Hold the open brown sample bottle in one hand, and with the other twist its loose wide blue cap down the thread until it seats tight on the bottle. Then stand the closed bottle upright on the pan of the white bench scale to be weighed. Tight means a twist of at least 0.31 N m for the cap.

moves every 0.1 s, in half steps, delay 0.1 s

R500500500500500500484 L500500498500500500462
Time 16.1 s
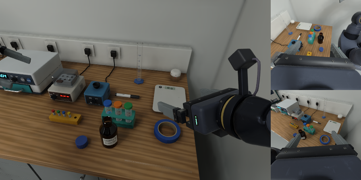C539 R529566321467549580592498539110e532536197 L414570354587548508503510401110e385518279

R496506501502498500500 L505506497501502504500
R487516503501496502500 L513516497504504511500
R476534507503492503500 L527532492507506522500
R465554510507488506500 L538552488513510534500
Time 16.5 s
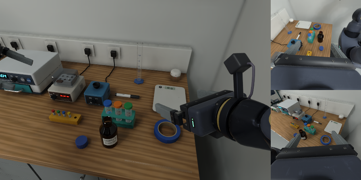C539 R527570322464548580591498542096e534537198 L416574354583555507500512401094e386517277

R456568514508484508500 L549564485515514542500
R451570515510484509500 L551568485512516546500
R451568515508484508500 L548566487512516544500
R456562512509486506500 L544558488509516539500
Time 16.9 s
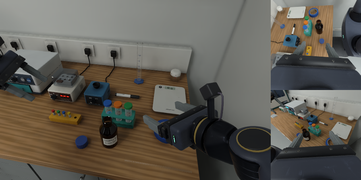C539 R517584325452540578585500553094e551538205 L427588351563578505483520403072e387517274

R460558513509488506500 L540554487508514537500
R462554512507488506500 L536552488506514534500
R465552510505488505500 L536550488506516534500
R463554510507488504500 L536548488504516534500
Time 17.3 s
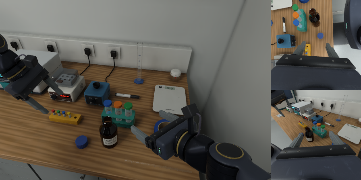C539 R509596328443533575580501560094e573548218 L435600348541591503468518407072e386517278

R456562512507486506500 L541554485503518538500
R454566514507484506500 L542558485503520542500
R518508502498502500500 L501482502500496490500
hold
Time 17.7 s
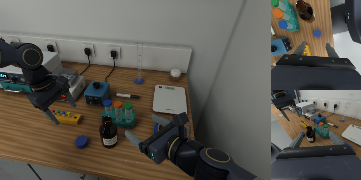C539 R506600329441531574578500562094e581556223 L438604348532595503462516409072e386518285

R503504497 L483472504
L504502499498500500500
R504502501
R504502501 L504500499
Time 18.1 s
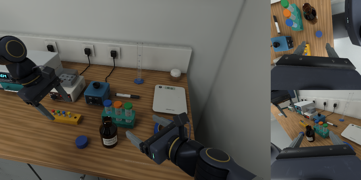C539 R506601329442532575579500562094e582556224 L437604347533594502462516409072e386518282

R500508502 L507508497501502502500
R492520506501496502500 L513520497501504506500
R483536510505492505500 L521534497499504512500
R510502500500500500500 L505488503500498498500
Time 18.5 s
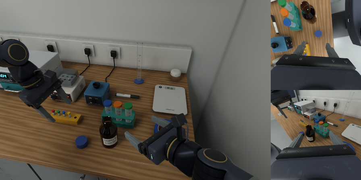C539 R506602329442532575579500562094e583557225 L439608347529596502460514410072e386518285

R508500500500500500500 L495470503
hold
R506500499 L507500497
R505500497
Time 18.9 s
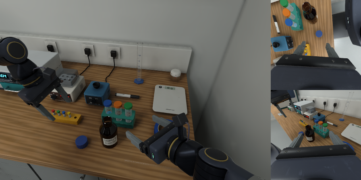C539 R506602330442532575579500562094e583557224 L438605347533595503462516409072e386518282

R503500497 L503498497
hold
R505498495501498496500
R510500492502498492500
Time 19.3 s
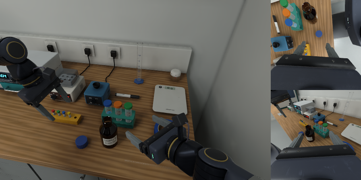C539 R507602329442533574578499562094e582556224 L438604347532595503461516409072e386518282

R507500489503496488500e470462489 L502500499
R499498498500500500500 L499498496
hold
hold
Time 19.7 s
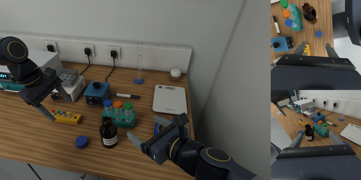C539 R507602329442533574578498562094e582555224 L438604347532595503461516409072e386518281

R500500498 L502498500
hold
R502500500
hold
Re494490501
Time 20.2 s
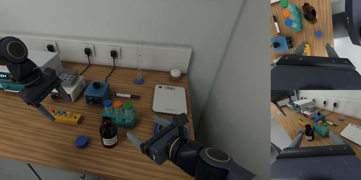C539 R507602329442534574578498562094e582555225 L438604347533595503462516409072e386518282

hold
Re488480499
Re484474500
Re479470503
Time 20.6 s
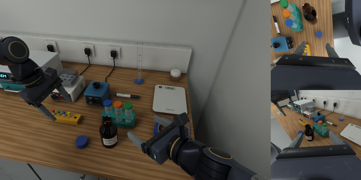C539 R508602329442534574578498562094e579551225 L438604347532595503461516409072e386518282

Re474462506
Re463448510
Re449436515
Re438430520
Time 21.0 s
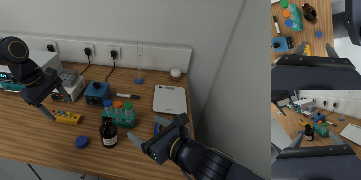C539 R507602329442534574578498562094e571540227 L438604347532595503461516409072e386518282

Re432430525
Re454456520
hold
hold
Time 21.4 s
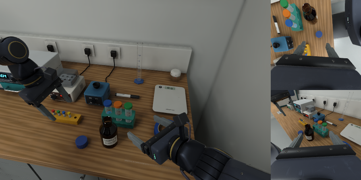C539 R507602329442534574578498562094e561530231 L438604347532595503461516409072e386518282

hold
hold
R498498500500500498500e494494501
R500498500503500495500e485488505
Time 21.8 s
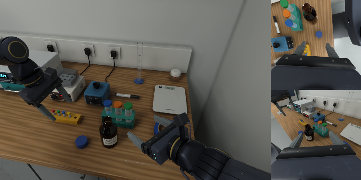C539 R507602329442533574578498562094e561530231 L438604347532595503461516409072e386518282

R500498500504498493500e475480509
R498500500504498491500e468474513
R498502501505496489500e462470520
R495506503503494486500e458468529
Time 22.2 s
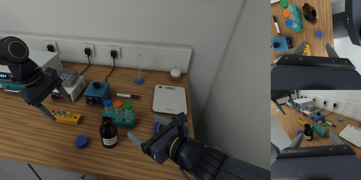C539 R507602330443535575577491563094e555525234 L438604347532595503461516409072e386518282

R491510504503494486500e454466538
R487514503503492486500e451468550
R485522503501490488500e457472560
R481526504500488492500
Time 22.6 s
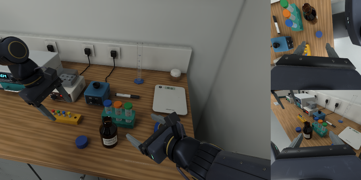C539 R505605331443539572572483567094e545518244 L438604347532595503461516409072e386518282

R477532503499488496500e468484583
R477534501496490499500e480494586
R476536498497490505500e493502589
R474534498498490510500e505512594
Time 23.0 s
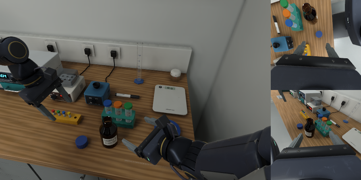C539 R500613331437542566565483574094e541516263 L438604347532595503461516409072e386518282

R476530498497492512500e517522586
R476524498498494516500e524528580
R480520499500496518500e530534573
R484514500502500519500e535538562
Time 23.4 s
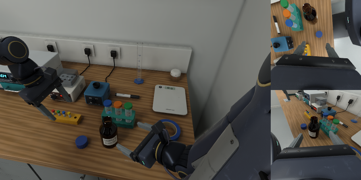C539 R495618332431536562564490577094e545522280 L438604347532595503461516409072e386518282

R485508501502502519500e537538552
R489504502502502517500e537538542
R493502503503504515500e533534533
R495500503503504513500
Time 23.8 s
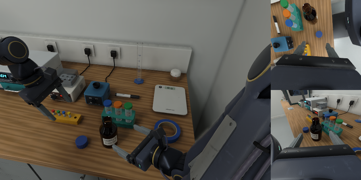C539 R493620333427526564565497576094e553530289 L438604347532595503461516409072e386517282

R496498501502502509500e519522515
R498498501501502504500
hold
hold
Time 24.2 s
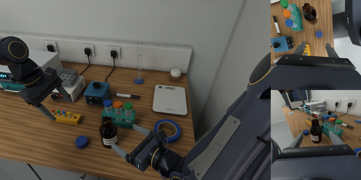C539 R492620333427521565567500574094e556533291 L438604347532595503461516409072e386517282

hold
hold
R501498496
hold
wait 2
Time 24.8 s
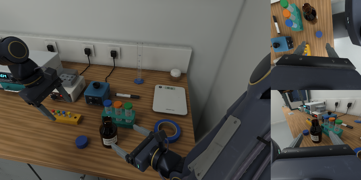C539 R492620333427521565567500574094e556532291 L438604347532595503461516409072e386517282

R498502500 L503508497501502504500
R496506499 L510518494500506510500
R493512503 L520534492500510518500
R493516504 L527546490500512525500
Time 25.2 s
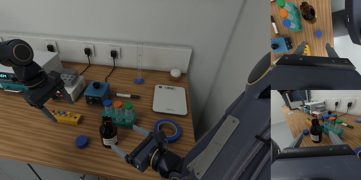C539 R491622333427521565567500574094e556534293 L440608346525597501457513411072e387518286

R490518506 L529552488501514529500
R488518505 L530556486501516529500
R488520505 L525560489500514525500
R490520506 L518564492500510518500
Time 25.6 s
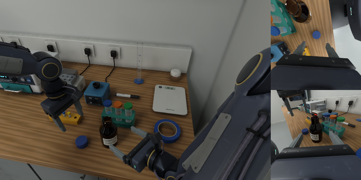C539 R489626335427521565567500574094e556539300 L446620344506600500446503416072e392521301

R490518506 L512568495499506512500
R491516504 L505564495
R491512502 L501550496
R496508501 L499532498
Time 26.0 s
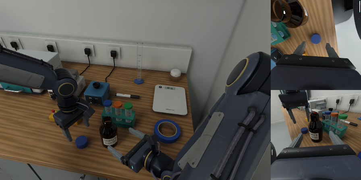C539 R487630337427521565567500574094e556544305 L448634344500600500444500417072e398524312

L499514498
L499506498
R498500500
R498500500
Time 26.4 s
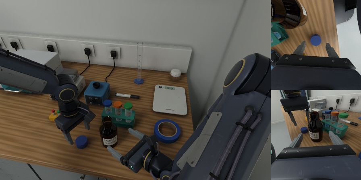C539 R487630337427521565567500574094e556544306 L448636344500600500444500417072e399525313

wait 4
L499498498
hold
hold
hold
R493502504 L500504498
R483504512 L499512498
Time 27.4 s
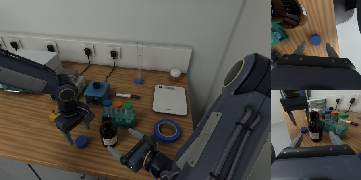C539 R487630337427521565567500574094e556545306 L448636344500600500444500417072e399525313

R470508524 L499522498
R460512532 L499530498
R454516538 L499534498
R452516540 L499534498e508518527
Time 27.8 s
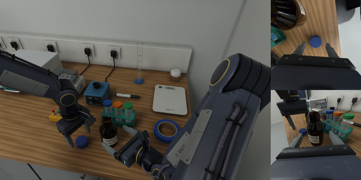C539 R478634345427521565567500574094e551548313 L448643344500600500444500417072e401527317

R454514537 L500530498
R462510530 L499524498
R475506519 L500514498
R485504511502500500500 L499508498
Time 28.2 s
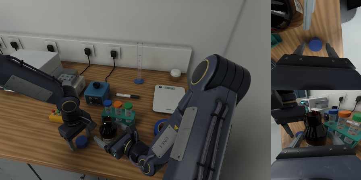C539 R471636351427521565567500574094e545551319 L448648344500600500444500417072e402529321

L500504498
hold
hold
hold
R499498498500500500460 L498498500502500500460
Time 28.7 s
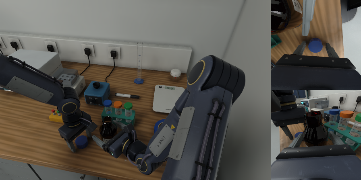C539 R470636352427521565567500574094e544552320 L448648344500600500444500417072e402530321

R499498498500500500460 L498498500502500500460
R500498498500500500460 L500498498500500500460
hold
L500500498500500500460
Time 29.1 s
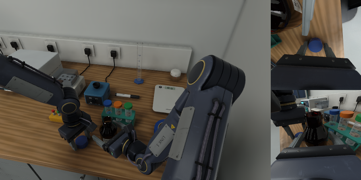C539 R471636352427521565567500574071e544552319 L448648344500600500444500417046e403529321

R499500498500500500460 L499500498500500500460
R499500498500500500490 L499500498500500500490
R499500498500500500490 L500500498500500500490
R499496498500500500490 L500492498500500500490
R499492498 L500476498
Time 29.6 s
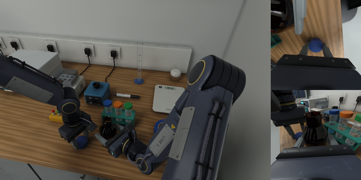C539 R471636352427521565567500574069e544552319 L448648344500600500444500417045e402529321

R499484498 L504450499500496500500
R500472498 L508424500500488500500
R500470498 L515406499500480500500
R500476498 L520398501500474500500
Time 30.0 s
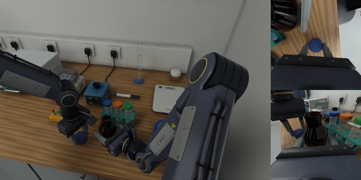C539 R470632352427521565567500574069e544548316 L449634344500600500451500413045e399524311

R500484500 L525392500500470500500
L525396500500470502500
L528398503500468500500
L532408503500468500500e501494486
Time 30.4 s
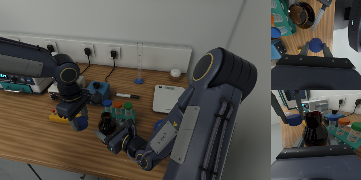C539 R470630352427521565567500574069e544546315 L454614344500600500468500405045e398519302

L542426504500466500500
L557456503500464500500
L568482506500464500500
L572498507500466500500
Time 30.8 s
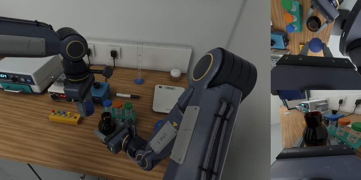C539 R470630352427521565567500574069e544546315 L465600345500600500494500400045e403520304

L560508506500474500500
L540516503500482500500
L518518500
L505514497500496498500
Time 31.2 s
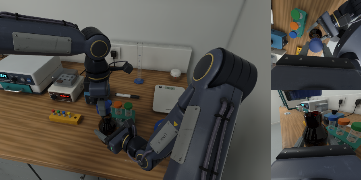C539 R471630352427521565567500574069e544546315 L476603347499600500511500401045e411521310

R499496498 L499508498
L499504498
hold
hold
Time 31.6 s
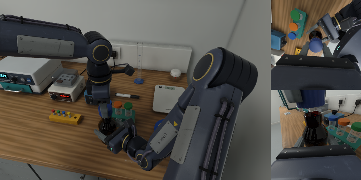C539 R470630352427521565567500574069e544546315 L476605347500600500512500401045e411521310

hold
hold
L500506500
L500514502
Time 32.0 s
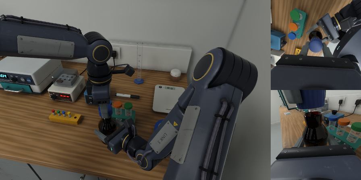C539 R470630352427521565567500574069e544546315 L476605347500600500512500401045e411522310

L498514500
L499512498
L499508498
L498508500
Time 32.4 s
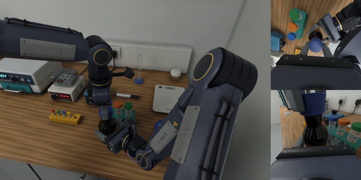C539 R470630352427521565567500574069e544546315 L476608347500600500512500401045e412522311

L500506500
L500504498
hold
L499500498
